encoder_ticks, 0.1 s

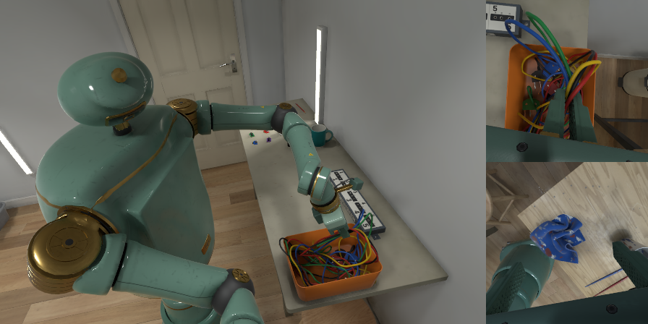R joints 55 -18 58 110 54 157 38, 388 -418 207, 0 0 -100, 0 -100 0, 110. L joints 83 24 -90 98 89 -104 121, 522 91 215, 39 9 -92, 22 -97 0, 8. Torso joints 421. Base. Camera 453 -424 839, -28 76 -59, 96 24 -14
2672,1845,2708,3300,2665,3832,2484,110,2994,2319,1023,3162,3060,865,3429,8,421,0,0,2048

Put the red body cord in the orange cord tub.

2672,1845,2708,3299,2665,3832,2485,110,2951,2324,1001,3132,3083,873,3522,0,421,0,0,2048
